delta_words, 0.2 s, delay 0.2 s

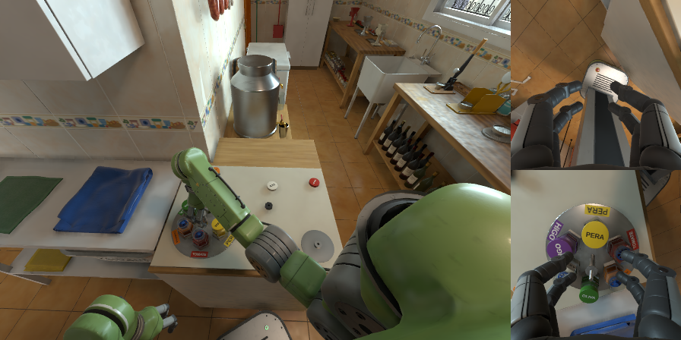R -176 621 363, 0 100 0, -41 0 -91, 69, tips 18 -40 147, 18 45 147, -18 40 147, -18 -40 147. L -262 675 26, 0 100 0, 67 0 74, 40, tips 18 28 147, 18 -28 146, -18 -28 146, -18 28 147. Base. Camera 773, 0 74 68, 100 0 0

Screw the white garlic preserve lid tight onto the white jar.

R right 92 down 29 away 79 ccw 14 close 4t500500500i500496500m500500500r500499500 L right 1 tipaway 0 close 1i500500500m500500500r500500500 B500500500
